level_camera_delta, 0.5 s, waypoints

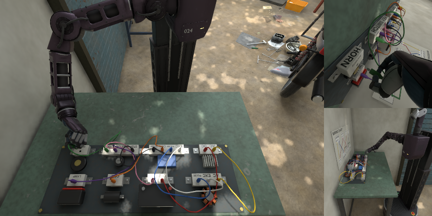R -329 560 198, -19 38 -91, 98 0 -20, 1, tips 17 29 90, 16 46 91, 6 38 53, -8 36 47, -19 36 42. Base. Camera 636, 0 83 56, 100 0 0

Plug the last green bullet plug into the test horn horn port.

R499523501496501500500t500511495i502491495m500500500r500500500l501499501 B500499500
